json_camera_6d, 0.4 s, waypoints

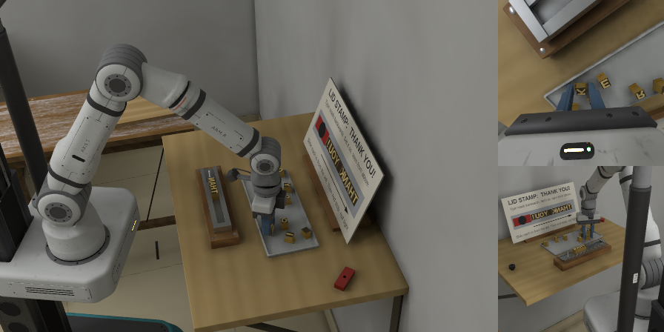R 49 148 1709, 5 76 64, 26 -63 73, 28. Camera 1242, -5 -76 -64
{"arm": {"position": [0.049, 0.148, 1.709], "rotation": [-0.964, -0.130, 0.231, 0.260, -0.633, 0.729], "gripper": 0.028}}

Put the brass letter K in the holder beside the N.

{"arm": {"position": [0.049, 0.148, 1.709], "rotation": [-0.966, -0.124, 0.225, 0.252, -0.634, 0.731], "gripper": 0.000}}
